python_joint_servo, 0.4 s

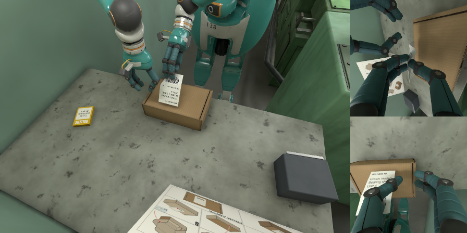R joints 95 55 -74 84 -85 88 -39, 543 -190 959, 0 0 -100, -3 -100 0, 24, tips 0 -21 145, 12 20 146, -12 20 146. L joints 126 18 -103 102 -119 72 -67, 484 -114 979, 71 -5 -70, -69 15 -71, 0, tips 0 7 144, 12 -7 146, -12 -6 146. Torso joints 465. Base. Camera 909 68 1378, -53 -23 -81, -32 94 -5
right.servo_j([1.666, 0.966, -1.298, 1.465, -1.492, 1.542, -0.685])
right.gripper.move(0.024)
right.move_thumb(0.000, -0.021, 0.145)
right.move_index(0.012, 0.020, 0.146)
right.move_middle(-0.012, 0.020, 0.146)
left.servo_j([2.207, 0.312, -1.793, 1.785, -2.082, 1.254, -1.170])
left.gripper.move(0.000)
left.move_thumb(0.000, 0.007, 0.144)
left.move_index(0.012, -0.007, 0.146)
left.move_middle(-0.012, -0.006, 0.146)
torso.move(0.465)
base.move(0.000, 0.000, 0.000)

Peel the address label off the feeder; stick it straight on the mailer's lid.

right.move_thumb(0.000, -0.022, 0.145)
left.servo_j([2.206, 0.311, -1.796, 1.781, -2.083, 1.248, -1.183])
left.move_thumb(0.000, 0.005, 0.144)
left.move_index(0.012, -0.003, 0.144)
left.move_middle(-0.012, -0.004, 0.145)
base.move(0.000, 0.000, -0.001)
